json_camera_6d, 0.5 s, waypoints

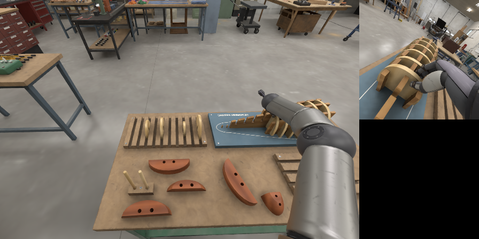R 483 -18 730, 14 41 90, 99 -11 -11, 7, tips 13 29 105, 21 49 106, 5 49 105, -9 36 47. Base. Camera 648, 0 -69 -72
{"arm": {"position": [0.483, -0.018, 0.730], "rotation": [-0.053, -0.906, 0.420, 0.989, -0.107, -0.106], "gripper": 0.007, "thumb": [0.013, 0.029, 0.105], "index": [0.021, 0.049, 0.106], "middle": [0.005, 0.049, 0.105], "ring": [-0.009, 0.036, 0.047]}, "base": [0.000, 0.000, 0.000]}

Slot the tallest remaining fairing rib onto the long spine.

{"arm": {"position": [0.483, -0.011, 0.737], "rotation": [-0.075, -0.905, 0.418, 0.979, -0.147, -0.142], "gripper": 0.000, "thumb": [0.012, 0.029, 0.105], "index": [0.020, 0.048, 0.106], "middle": [0.005, 0.048, 0.105], "ring": [-0.009, 0.036, 0.047]}, "base": [0.000, 0.000, 0.000]}
